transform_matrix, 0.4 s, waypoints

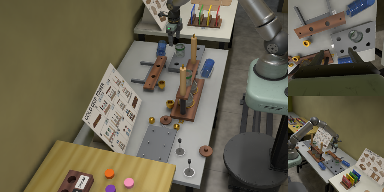R 569 -169 215, 0 0 -100, -20 -98 0, 81. Camera 178 1348 1217, 28 -69 -67, -95 -30 -8
matrix: 0.979 -0.204 -0.002 0.569 -0.204 -0.979 0.004 -0.169 -0.003 -0.004 -1.000 0.215; gripper: 0.081

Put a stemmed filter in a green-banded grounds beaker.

matrix: 1.000 -0.028 0.003 0.563 -0.028 -1.000 -0.001 -0.271 0.003 0.001 -1.000 0.164
